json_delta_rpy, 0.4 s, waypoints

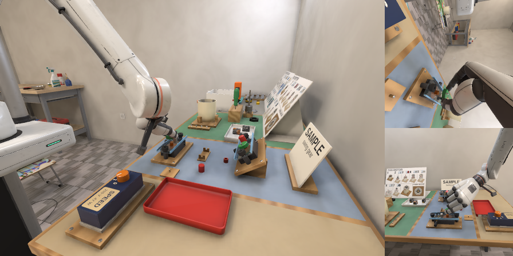R 499 318 94, 21 75 -63, -96 27 -1, 14, tips 21 42 177, 22 91 179, 10 62 95, -14 59 84, -31 57 76. Base. Camera 799 -226 340, -33 88 -34, 94 34 -3

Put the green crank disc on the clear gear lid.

{"arm": {"position": {"x": -1.7, "y": 4.2, "z": -9.6}, "rotation": {"roll": 0.2, "pitch": 0.0, "yaw": 0.9}, "grip": 0.00, "thumb": {"thumb_x": 1.0, "thumb_y": 6.0, "thumb_z": -1.0}, "index": {"index_x": 0.0, "index_y": -6.0, "index_z": -1.0}, "middle": {"middle_x": -1.0, "middle_y": 0.0, "middle_z": 1.0}, "ring": {"ring_x": -0.7, "ring_y": -0.5, "ring_z": 0.4}, "little": {"little_x": 1.1, "little_y": -0.5, "little_z": 0.6}}, "base": {"forward": -0.1, "left": 0.0, "turn_left": 0.0}}
